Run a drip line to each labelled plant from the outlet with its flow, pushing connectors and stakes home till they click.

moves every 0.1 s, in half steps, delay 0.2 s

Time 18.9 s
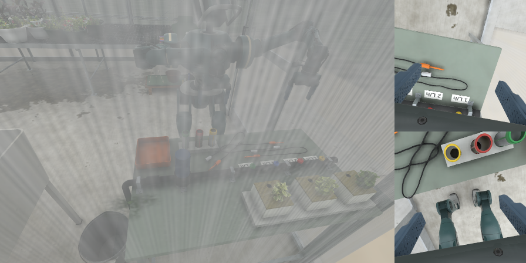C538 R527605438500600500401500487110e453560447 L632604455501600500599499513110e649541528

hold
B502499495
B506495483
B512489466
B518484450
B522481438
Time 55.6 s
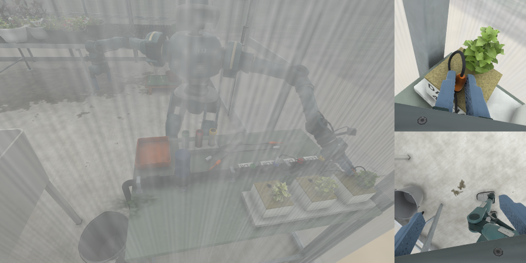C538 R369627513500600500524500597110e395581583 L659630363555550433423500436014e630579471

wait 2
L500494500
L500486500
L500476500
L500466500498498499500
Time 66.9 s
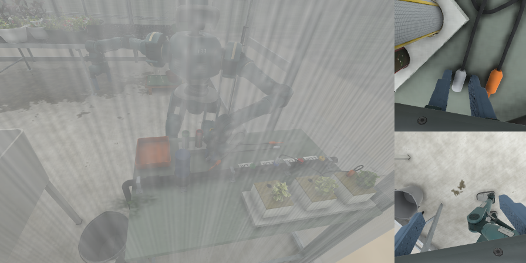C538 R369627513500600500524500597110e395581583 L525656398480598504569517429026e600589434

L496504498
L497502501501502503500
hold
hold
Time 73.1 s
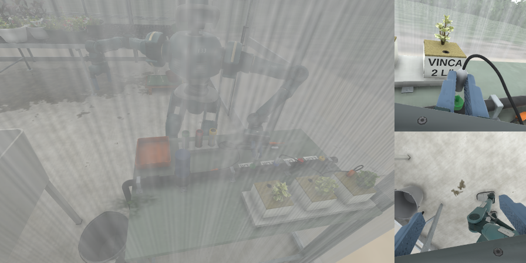C538 R369627513500600500524500597110e395581583 L571631382484512402401500516014e630580470

hold
hold
L493508492
L487518485502500501500
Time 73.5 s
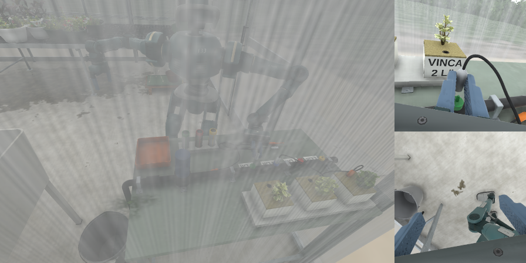C538 R369627513500600500524500597110e395581583 L571631382484512402401500516014e630580471

L487522485
L493518492
L496516498
L500516500
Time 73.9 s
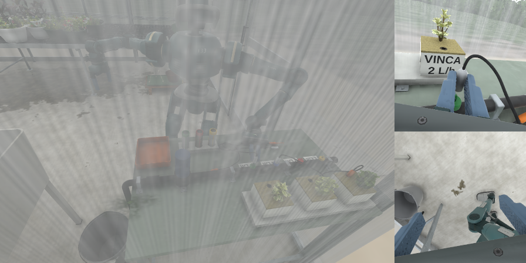C538 R369627513500600500524500597110e395581583 L569634380484513402401500516014e629582467

L503518499
L500518500
L500522500
L500528500
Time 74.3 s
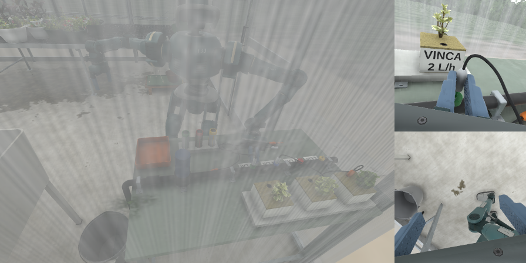C538 R368627513500600500524500597110e395581583 L569636380484511402401500516014e628584465

L500530500
hold
hold
hold
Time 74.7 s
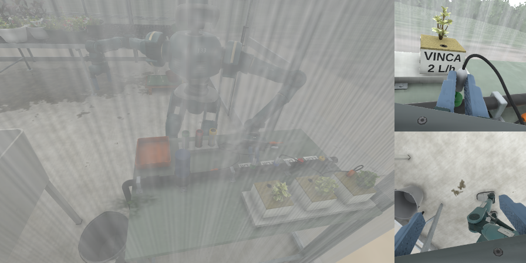C538 R368627513500600500524500597110e395581583 L569636380484509402401500516014e627585464

L500516500
L500502500
L505488504
L509474509
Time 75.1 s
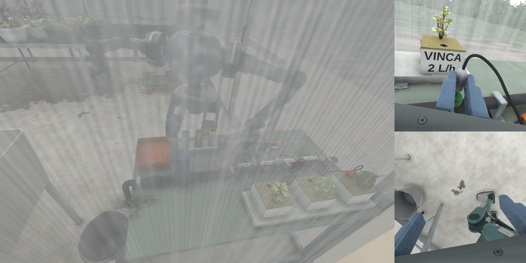C538 R368627513500600500524500597110e395581583 L569636380484509402401500516014e627584464

L513468510
L515472511
L510484507
hold
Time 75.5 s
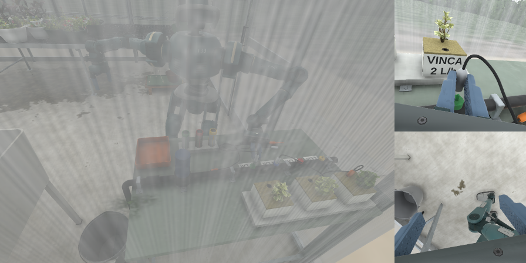C538 R368627513500600500524500597110e395581583 L571632381484513402401500516014e629581469

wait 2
L500500500
L498502499
L492508494
L484516486
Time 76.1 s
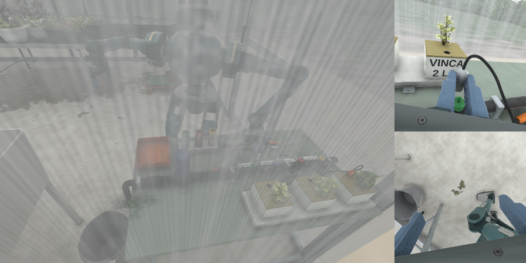C538 R369627513500600500524500597110e395581583 L572630382484513402401500516014e630580471

L486520487
L491520491
L496518498
L498516499
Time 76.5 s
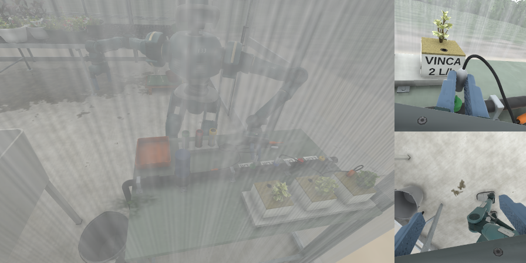C538 R369627513500600500524500597110e395581583 L570633380484513402401500516014e629582468

L502518501
L500518500
L499520502
L500526500
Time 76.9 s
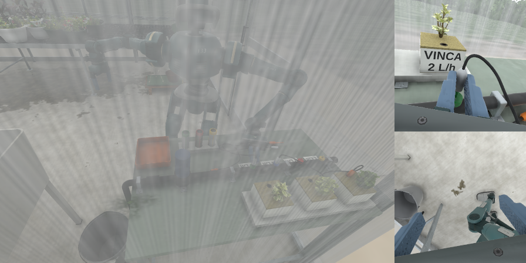C538 R369627513500600500524500597110e395581583 L569636379484513402401500516014e628584466

L500528500
hold
hold
L500514500
